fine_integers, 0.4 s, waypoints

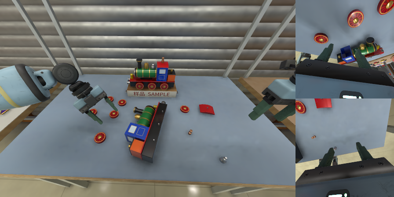R 442 -363 180, 0 1 -100, 0 -100 -1, 70. L 500 189 82, -16 -52 -84, 63 -71 31, 70. Base. Camera 223 3 447, 73 3 -69, 4 -100 0
44162,-36305,17953,-31341,28,-55,6985,49951,18893,8182,25037,8463,-4521,6970,0,0,0

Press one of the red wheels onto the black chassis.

44165,-36309,17937,-31341,27,-48,7036,53306,24636,8141,28359,3243,-1829,6969,4,0,0
